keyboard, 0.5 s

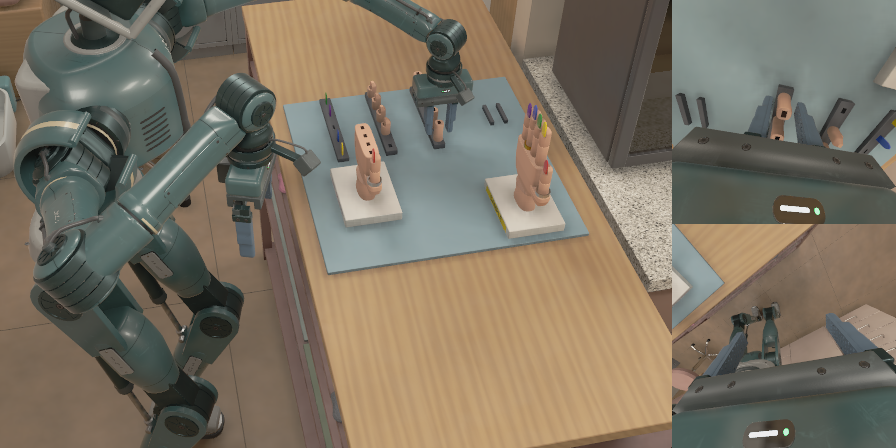R -117 996 1013, 0 100 0, -15 0 -99, 110. L 204 1281 1568, 0 100 0, -98 0 -20, 32. Base. Camera 2215, 0 70 71, 100 0 0

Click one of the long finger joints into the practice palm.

L> a1 r2 x31
